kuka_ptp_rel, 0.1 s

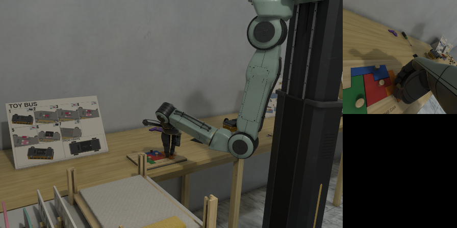R joints 42 1 108 -37 -99 70, 317 -369 33, 0 0 -100, -52 -86 0, 14, tips 20 38 148, 31 72 150, 8 70 150, -13 51 68. Torso joints 640. Base. Camera 654 918 576, -25 -93 -25, -97 25 2

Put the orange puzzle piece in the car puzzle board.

GRIP(24.8)
SET_middle({middle_x 0.0, middle_y -2.3, middle_z -0.1})
SET_ring({ring_x 0.0, ring_y -0.4, ring_z 2.0})
